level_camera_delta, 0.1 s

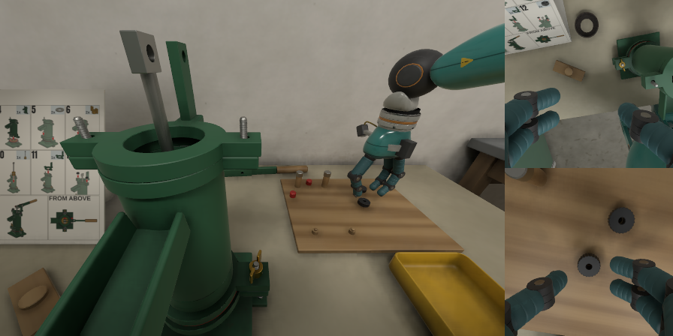R 268 251 337, 0 100 1, 97 0 25, 38, tips 0 -28 145, 12 27 146, -12 27 146. L -239 -74 171, 0 100 0, 97 1 -24, 52, tips 0 35 145, 12 -33 146, -12 -35 146. Base. Head 0 30. Camera 309, 0 50 87, 100 0 0

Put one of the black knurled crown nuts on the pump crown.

R499508499500500500501t500500500i500500500m500500500 L500500500500500500499t500500500i500499500m500500500
